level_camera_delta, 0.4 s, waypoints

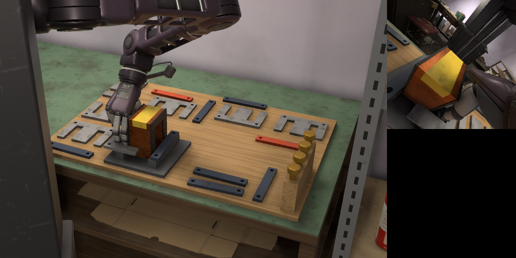R -139 646 1063, 1 100 0, -38 0 -92, 51, tips 13 7 105, 20 71 105, 6 69 105, -8 35 50, -18 34 45. Base. Camera 700, 1 51 86, 100 -1 0

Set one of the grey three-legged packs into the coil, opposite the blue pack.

R500495500500501500482t501516498i499492499m499493498r500499503l500499503 B500500500
